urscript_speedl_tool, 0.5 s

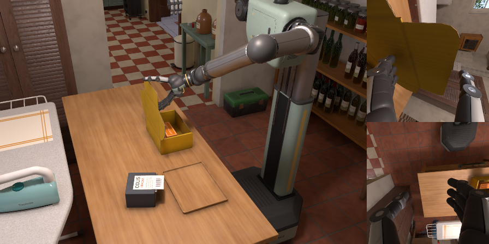R -58 526 1964, 0 100 0, 37 0 -93, 80, tips 0 -49 145, 23 48 147, 0 48 147, -23 48 147. L -127 727 1356, -93 37 -3, -37 -93 -2, 126, tips 0 75 145, 23 -73 147, 0 -73 146, -23 -73 146. Base. Camera 998, 0 54 84, 100 0 0

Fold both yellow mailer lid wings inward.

speedl(in_tool([0.000, 0.000, 0.000, 0.00, 0.00, 0.00]), a=5) # right
rq_move(93) # right
set_thumb([0.000, 0.000, 0.000]) # right
set_index([0.000, 0.000, 0.000]) # right
set_middle([0.000, 0.000, 0.000]) # right
set_ring([0.000, 0.000, 0.000]) # right
speedl(in_tool([0.001, 0.002, 0.002, -0.01, 0.00, 0.01]), a=5) # left
rq_move(0) # left
set_thumb([0.000, 0.000, 0.000]) # left
set_index([0.000, 0.000, 0.000]) # left
set_middle([0.000, 0.000, 0.000]) # left
set_ring([0.000, 0.000, 0.000]) # left
set_base([0.000, 0.000, 0.000])
